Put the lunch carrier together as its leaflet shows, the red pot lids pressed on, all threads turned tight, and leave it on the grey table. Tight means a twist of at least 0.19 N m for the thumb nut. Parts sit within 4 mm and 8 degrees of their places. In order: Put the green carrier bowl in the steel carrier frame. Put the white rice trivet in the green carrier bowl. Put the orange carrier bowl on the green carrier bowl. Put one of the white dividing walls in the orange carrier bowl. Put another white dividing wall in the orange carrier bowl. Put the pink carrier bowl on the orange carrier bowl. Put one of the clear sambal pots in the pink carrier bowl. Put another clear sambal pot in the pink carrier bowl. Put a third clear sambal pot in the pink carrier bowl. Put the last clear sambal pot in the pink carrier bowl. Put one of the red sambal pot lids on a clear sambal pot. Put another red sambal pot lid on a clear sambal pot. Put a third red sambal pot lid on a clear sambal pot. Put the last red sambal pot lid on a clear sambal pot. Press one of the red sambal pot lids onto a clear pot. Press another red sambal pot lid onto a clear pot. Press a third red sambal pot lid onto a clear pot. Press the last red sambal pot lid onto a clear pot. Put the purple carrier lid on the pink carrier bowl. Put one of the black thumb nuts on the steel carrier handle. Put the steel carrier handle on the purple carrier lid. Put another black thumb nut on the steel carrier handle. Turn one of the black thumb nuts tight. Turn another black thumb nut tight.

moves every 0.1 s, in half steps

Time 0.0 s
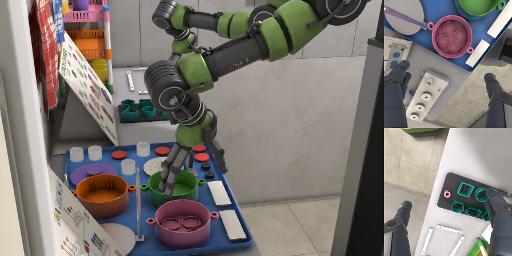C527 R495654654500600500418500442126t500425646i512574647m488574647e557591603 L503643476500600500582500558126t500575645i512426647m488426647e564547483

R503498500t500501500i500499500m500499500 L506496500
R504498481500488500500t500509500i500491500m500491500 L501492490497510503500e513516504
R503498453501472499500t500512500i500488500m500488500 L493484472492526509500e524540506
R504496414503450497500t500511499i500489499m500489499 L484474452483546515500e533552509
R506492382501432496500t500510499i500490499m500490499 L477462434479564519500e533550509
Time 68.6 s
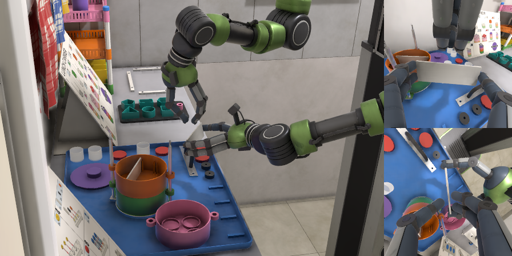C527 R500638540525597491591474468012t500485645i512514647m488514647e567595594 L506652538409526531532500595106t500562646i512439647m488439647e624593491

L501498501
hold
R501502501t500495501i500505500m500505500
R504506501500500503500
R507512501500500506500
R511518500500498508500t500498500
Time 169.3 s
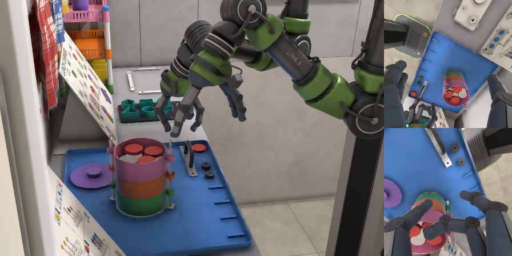C527 R496646542508599493595490471022t500464646i512528647m488478598e571610597 L509614483500600500416500446126t500579643i512422644m488421644e593610495

R576576632500586492500
R573584626500586492500
R569594614497584492500
R561600601497580492500
R549598579498570493500
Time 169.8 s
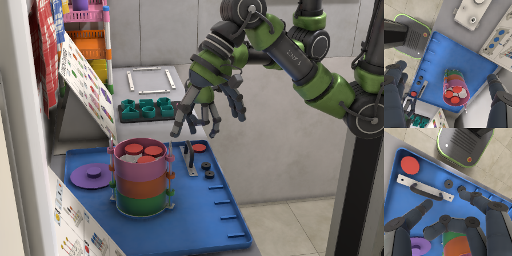C527 R510663566508599486563484424022t500464646i512528647m488478598e587609610 L509614483500600500416500446126t500579643i512422644m488421644e593610495

R536588558500558494500
R522562535501538496500
R512534519501522499500
hold
R503502503
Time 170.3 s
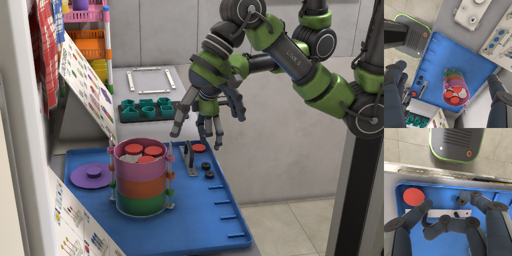C527 R514675574507599484541483410022t500464646i512528647m488478598e591609612 L509614483500600500416500446126t500579643i512422644m488421644e593610495

R503500500500500500500
hold
Rt500492500i500505500
Rt500490501
Rt500490500
Rt500490500
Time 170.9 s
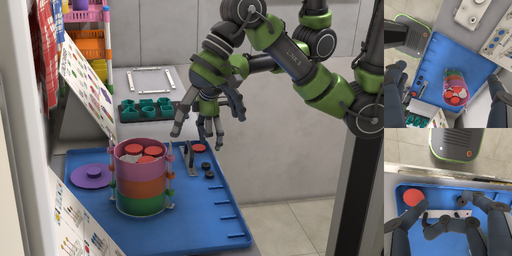C527 R514675574507599484540483410033t500456646i512532647m488478598e591609612 L509614483500600500416500446126t500579643i512422644m488421644e593610495

Rt500491500
Rt500492500
Rt500494500
Rt500495500
Rt500495500
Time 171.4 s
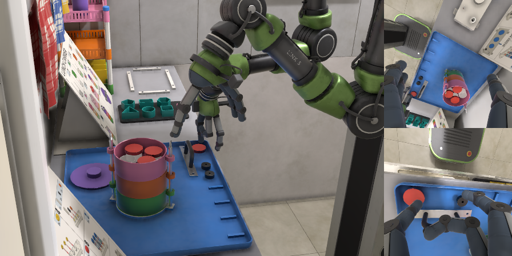C527 R514675574507599484540483410044t500444646i512532647m488478598e591609612 L509614483500600500416500446126t500579643i512422644m488421644e593610495

Rt500496500
Rt500496500
Rt500496500
Rt500496500
Rt500496500
Rt500496500
Rt500496500
Rt500496499
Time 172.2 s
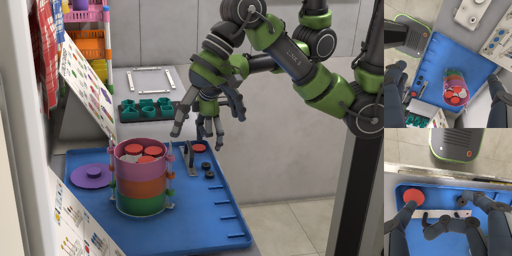C527 R514675574507599484540483410055t500434646i512532647m488478598e591609612 L509614483500600500416500446126t500579643i512422644m488421644e593610495

Rt500496499
R501500499
hold
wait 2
R500504500
R500510500
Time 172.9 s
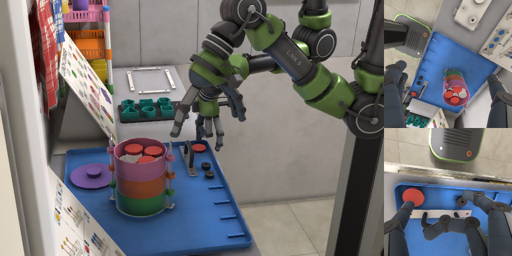C527 R514675573507599484540483410058t500430645i512532647m488478598e591609611 L509614483500600500416500446126t500579643i512422644m488421644e593610495

R500516500
R503520500
R503522500499500499500
R503520500
R503516500
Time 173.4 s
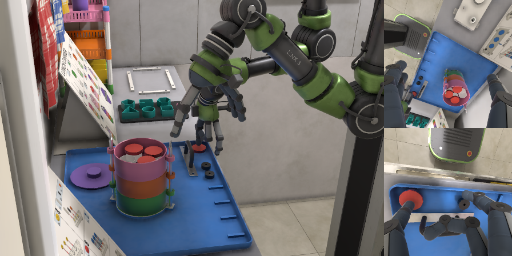C527 R514679573507598484540482410058t500430645i512532647m488478598e590609611 L509614483500600500416500446126t500579643i512422644m488421644e593610495

R501512499
hold
R501504496
R504502493
R505502489
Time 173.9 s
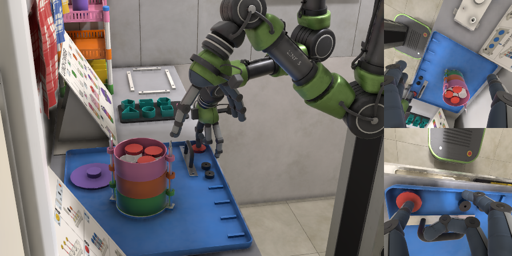C527 R514680573507598484540482410059t500429645i512532647m488478598e590609611 L509614483500600500416500446126t500579643i512422644m488421644e593610495

R505500486t500501501
R506500481t500502501
R505500480t500503502
R505500480t500504502
R505500483t500505502
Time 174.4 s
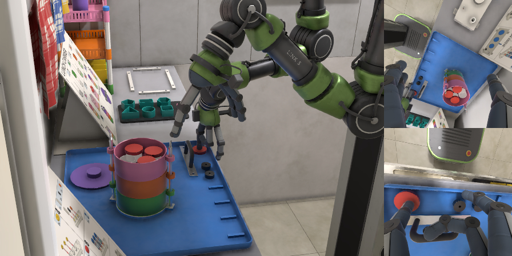C527 R515680569507599484540483410059t500429646i512532647m488478598e588609611 L509614483500600500416500446126t500579643i512422644m488421644e593610495

R505500486t500504501
R504498490t500500499
R501494496t500498498
R497490506500500500500
R492488517503500503500t500498499
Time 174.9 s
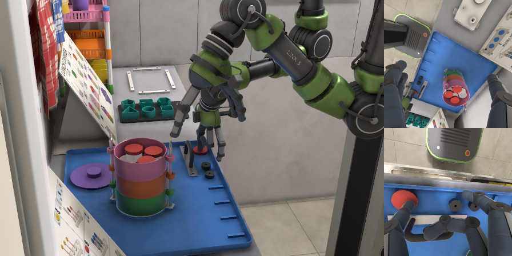C527 R515680568507598484540482410059t500430645i512532647m488478598e588609611 L509614483500600500416500446126t500579643i512422644m488421644e593610495

R485492533507500504500t500499500
R477496547511498505500t500500501
R472500556514500505500t500501501
R469504562516498507500
R471504558516500507500
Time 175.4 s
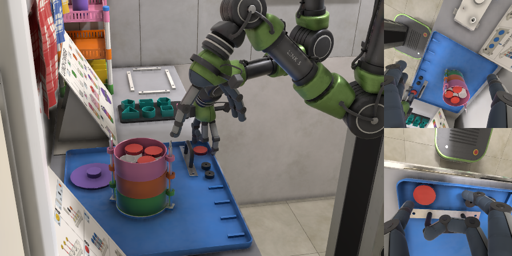C527 R511679576505599491541490409059t500429646i512532647m488478598e588609610 L509614483500600500416500446126t500579643i512422644m488421644e593610495

R473504552513500507500
R483502536509500505500
hold
R497500509503500503500
hold
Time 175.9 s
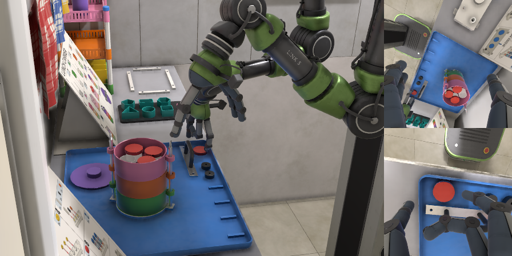C527 R507680583502600497541496409059t500430646i512532647m488478598e588609609 L509614483500600500416500446126t500579643i512422644m488421644e593610495

hold
hold
R503498500t500503501
Rt500510503
Rt500510503
Rt500510503
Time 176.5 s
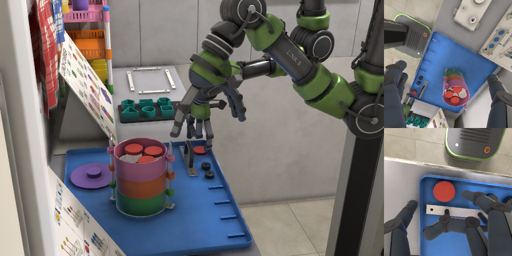C527 R507680583501600497541497409051t500437648i512532647m488478598e589609609 L509614483500600500416500446126t500579643i512422644m488421644e593610495

Rt500510502
Rt500509502
Rt500507501
Rt500505500
hold
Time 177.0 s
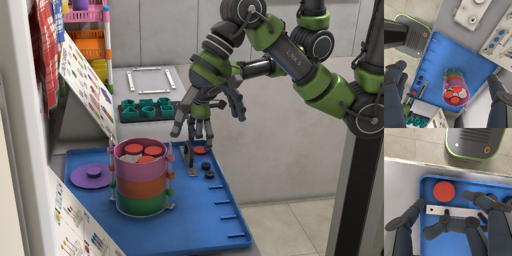C527 R507680583501600497541497409038t500450650i512532647m488478598e589609609 L509614483500600500416500446126t500579643i512422644m488421644e593610495

Rt500503500
Rt500503500
Rt500503500
hold
Rt500503499
R501500501500498500500t500501500
R502508504500492500500t500501500
R502516507500486500500t500502500
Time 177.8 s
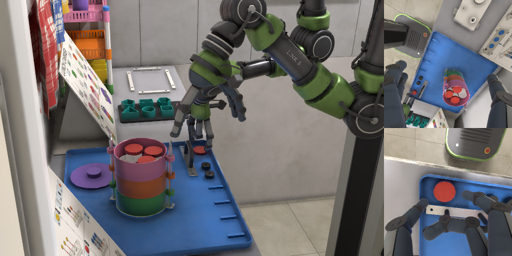C527 R507680584501600497542497409034t500455650i512532647m488478598e589609609 L509614483500600500416500446126t500579643i512422644m488421644e593610495

R502524507500484500500t500501500
R502526507501484501500
R500524506t500499499
R502518504t500498499
R502512504
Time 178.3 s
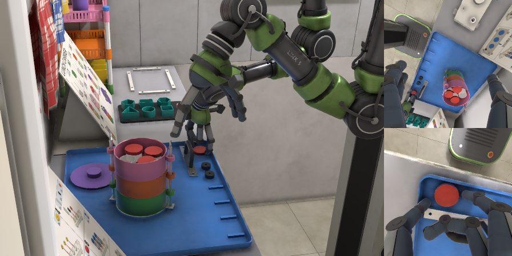C527 R507684584501600498550498413029t500459649i512532647m488478598e589609610 L509614483500600500416500446126t500579643i512422644m488421644e593610495

hold
R503508503499500499500t500498500
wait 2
R502506504496500496500
hold
R503508506t500498500
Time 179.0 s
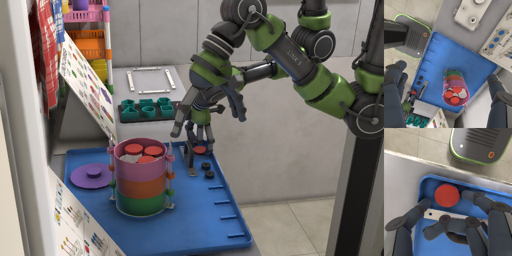C527 R507684585501600499550498414028t500460649i512532647m488478598e589609610 L509614483500600500416500446126t500579643i512422644m488421644e593610495

R503508506t500498500
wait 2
R503502503
R503498503t500498500
R503494503
R502492504
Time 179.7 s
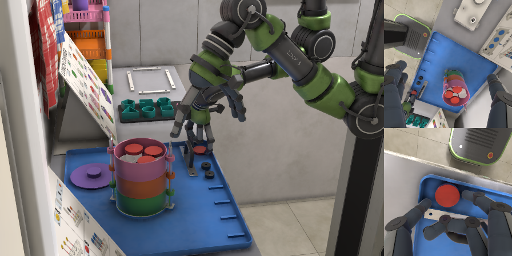C527 R507684585502600498551497414027t500461648i512532647m488478598e589609609 L509614483500600500416500446126t500579643i512422644m488421644e593610495

hold
R503494503
hold
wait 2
Rt500500499
Rt500499499
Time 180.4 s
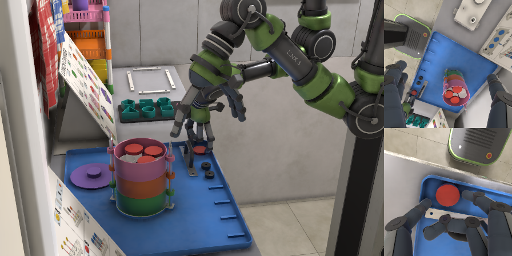C527 R507683585502600497550496414027t500461648i512532647m488478598e590609610 L509614483500600500416500446126t500579643i512422644m488421644e593610495

hold
Rt500500499
Rt500502499
Rt500503499
Rt500504499
Rt500504499
Rt500504499
hold
Rt500501500
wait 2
R501502499
hold
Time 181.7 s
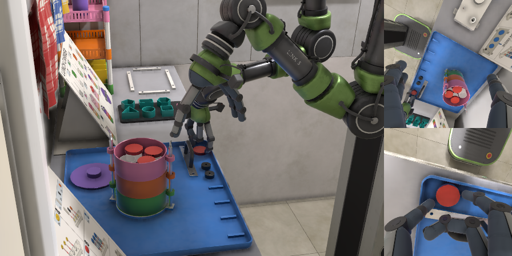C527 R507684585502600497550496414021t500468645i512532647m488478598e590609610 L509614483500600500416500446126t500579643i512422644m488421644e593610495

R501506499
R501506499
R501508499500500503500
R501508499
hold
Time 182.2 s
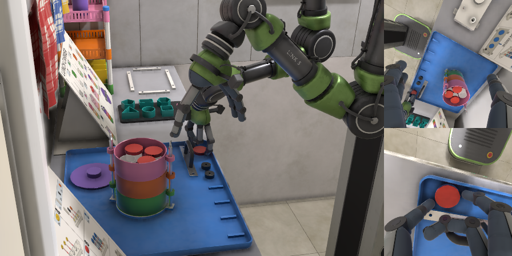C527 R507685585502600497550497414021t500468645i512532647m488478598e590609610 L509614483500600500416500446126t500579643i512422644m488421644e593610495

R501504501500500500500
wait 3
R503502500t500500501
Rt500499501
hold
R501502501
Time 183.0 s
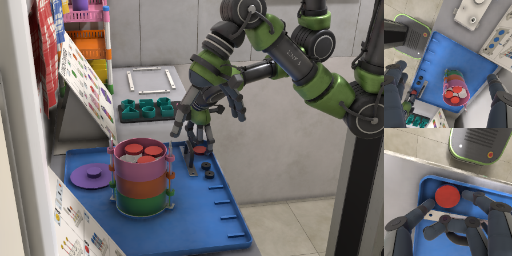C527 R507685585501600498550497414020t500468646i512532647m488478598e589609610 L509614483500600500416500446126t500579643i512422644m488421644e593610495

hold
R501502501
Rt500499500
hold
Ri500497500
Rt500504500
hold
Ri500497500
Rt500503500
Ri500497500
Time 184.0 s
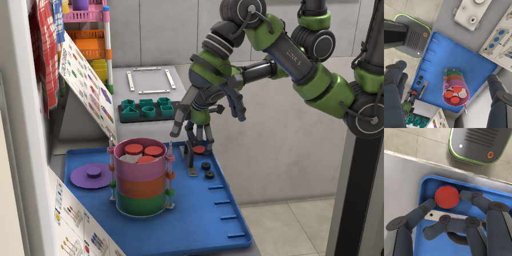C527 R507685585501600498550497413017t500469646i512529647m488478598e589609609 L509614483500600500416500446126t500579643i512422644m488421644e593610495

hold
Ri500497500
hold
Ri500498501
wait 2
R503492500i500498500
R501480501
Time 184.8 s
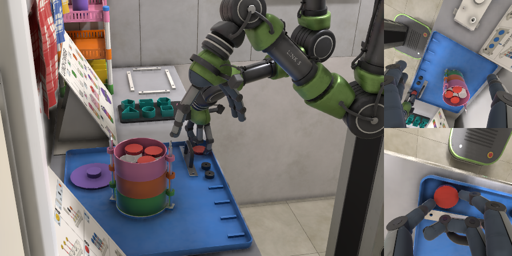C527 R507685585502600498550497414016t500470646i512527648m488478598e589609609 L509614483500600500416500446126t500579643i512422644m488421644e593610495

R496456507
R489432509500502500500i500497499
R476406508500504500500
R462388500500506500500t500502500
R446378482500506500500
